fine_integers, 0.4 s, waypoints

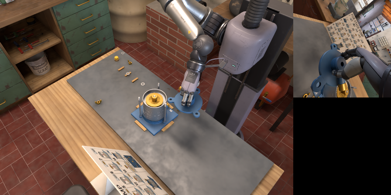R 430 20 1095, 2 -3 -100, 93 37 1, 39, tips 13 13 104, 21 64 105, 4 65 105, -9 35 47. Base. Camera 883 305 1755, -41 -47 -78, -73 68 -3
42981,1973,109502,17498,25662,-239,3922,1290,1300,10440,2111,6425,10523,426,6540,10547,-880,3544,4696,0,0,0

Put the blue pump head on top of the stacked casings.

46267,-8917,107571,13737,27609,-293,2432,1642,5042,9038,1835,4407,10019,452,4612,9894,-878,3547,4688,-6,-10,-3
